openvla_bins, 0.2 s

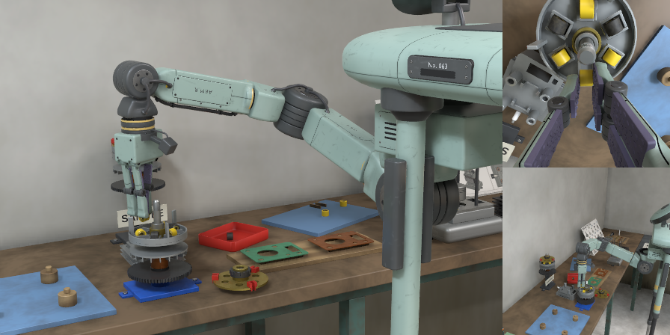R -211 75 1617, 2 98 22, -55 19 -81, 13. Base. Camera 1377, -3 -98 -21

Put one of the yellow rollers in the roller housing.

128 137 130 128 128 128 16 128 128 128
